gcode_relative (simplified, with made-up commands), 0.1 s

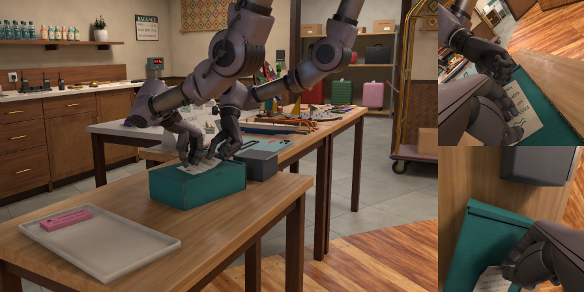R 419 3 102, 20 84 -50, -54 -34 -77, 0, tips 14 40 124, 21 50 125, 5 44 67, -12 42 59, -27 39 53. L 433 84 107, 0 -1 -100, 15 99 -1, 16, tips 15 -31 124, 22 -62 125, 5 -62 125, -12 -63 122, -32 -64 109. Base. Camera -304 938 406, 58 -78 -22, -81 -59 -2

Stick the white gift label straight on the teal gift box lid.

T2 G91 G1 X0.0 Y-0.8 Z-4.6
